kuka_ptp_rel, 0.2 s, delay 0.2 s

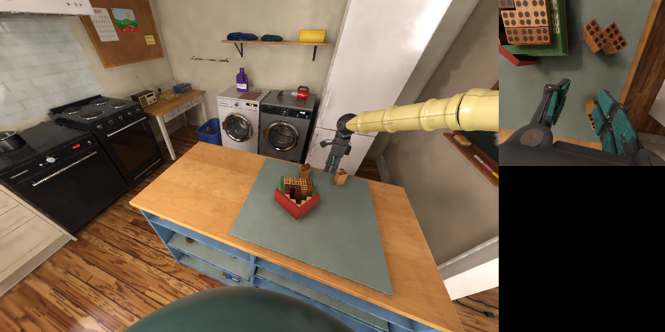R joints 121 26 37 84 126 60 -43, 860 -208 153, 0 0 -100, 98 -20 0, 51. Torso joints 702. Base. Camera 132 22 700, 74 20 -65, 26 -97 0

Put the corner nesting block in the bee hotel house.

PTP_REL {A1 -0.52, A2 -0.64, A3 -0.97, A4 -2.78, A5 1.42, A6 0.57, A7 5.55}
